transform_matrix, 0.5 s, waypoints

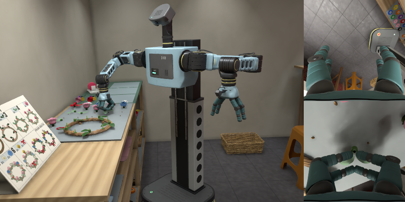R 289 -356 31, 0 11 -99, -100 -8 -1, 4, tips 19 -10 109, 19 11 109, -19 6 108, -19 -6 108. L 202 500 159, 0 0 -100, 0 -100 0, 112, tips 19 66 131, 19 -66 131, -19 -66 131, -19 66 131. Base. Camera 1160 1072 513, -65 -72 -25, -74 68 -5
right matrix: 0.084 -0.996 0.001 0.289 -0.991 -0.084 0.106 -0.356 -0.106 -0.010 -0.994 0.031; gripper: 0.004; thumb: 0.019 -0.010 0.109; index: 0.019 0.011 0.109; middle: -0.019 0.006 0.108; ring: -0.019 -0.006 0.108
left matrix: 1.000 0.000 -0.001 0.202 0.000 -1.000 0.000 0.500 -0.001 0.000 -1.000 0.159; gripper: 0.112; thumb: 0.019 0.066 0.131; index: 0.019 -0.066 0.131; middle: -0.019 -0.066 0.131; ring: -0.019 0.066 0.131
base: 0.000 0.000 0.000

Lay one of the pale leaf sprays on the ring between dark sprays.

right matrix: -0.115 -0.993 0.018 0.350 -0.988 0.116 0.100 -0.247 -0.101 -0.006 -0.995 0.079; gripper: 0.000; thumb: 0.019 -0.005 0.106; index: 0.019 0.003 0.104; middle: -0.019 0.001 0.104; ring: -0.019 -0.001 0.104
left matrix: 1.000 0.000 -0.002 0.202 0.000 -1.000 0.000 0.500 -0.002 0.000 -1.000 0.159
